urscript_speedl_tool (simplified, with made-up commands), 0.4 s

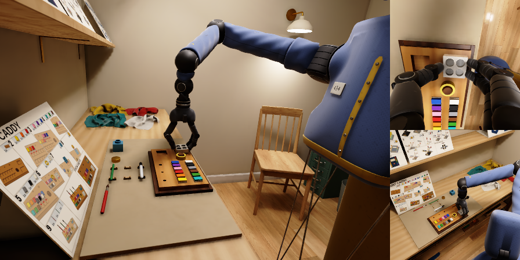R -32 365 942, 2 100 7, 96 -4 27, 49, tips 0 -36 176, 15 35 178, -15 35 178. Base. Camera 1237, 2 30 96, 100 -8 0

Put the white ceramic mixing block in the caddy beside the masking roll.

speedl(in_tool([-0.002, -0.002, -0.001, 0.00, 0.00, 0.00]), a=5)
rq_move(198)
set_thumb([0.000, 0.000, 0.000])
set_index([0.000, 0.000, 0.000])
set_middle([0.000, 0.000, 0.000])
set_base([0.000, 0.000, 0.000])
